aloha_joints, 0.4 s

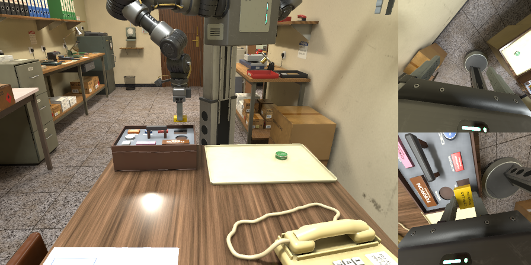R joints 71 92 -115 129 -53 -26 -117, 209 -494 163, 0 0 -100, -82 57 0, 35. L joints 142 31 -140 86 -77 44 131, 538 377 567, 0 0 -100, 0 -100 0, 110. Torso joints 913. Base. Camera 1045 -1031 489, -74 56 -37, 60 80 0
[2.482, 0.543, -2.445, 1.506, -1.343, 0.760, 2.278, 1.00, 1.244, 1.607, -2.015, 2.256, -0.921, -0.447, -2.043, 0.32, 0.913, 0.000, 0.000, 0.000]

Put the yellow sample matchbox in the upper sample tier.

[2.484, 0.545, -2.445, 1.509, -1.343, 0.759, 2.279, 1.00, 1.146, 1.525, -2.086, 2.157, -0.728, -0.481, -2.119, 0.25, 0.913, 0.000, 0.000, 0.000]
